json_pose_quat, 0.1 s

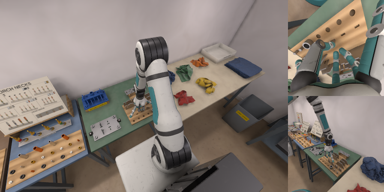R 492 -81 892, 0 0 -100, 100 7 0, 18, tips 0 -17 147, 113 -37 129, 10 14 147, -10 13 146, -113 -37 129. Base. Camera 9 151 1733, 54 -30 -79, -48 -88 0
{"arm": {"position": [0.492, -0.081, 0.892], "rotation": [0.001, -0.681, -0.732, -0.002], "gripper": 0.018, "thumb": [0.000, -0.017, 0.147], "index": [0.113, -0.037, 0.129], "middle": [0.010, 0.014, 0.147], "ring": [-0.010, 0.013, 0.146], "little": [-0.113, -0.037, 0.129]}, "base": [0.000, 0.000, 0.000]}

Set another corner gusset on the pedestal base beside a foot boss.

{"arm": {"position": [0.492, -0.096, 0.885], "rotation": [0.002, -0.677, -0.736, -0.001], "index": [0.112, -0.037, 0.129], "middle": [0.010, 0.013, 0.146], "little": [-0.112, -0.036, 0.129]}}
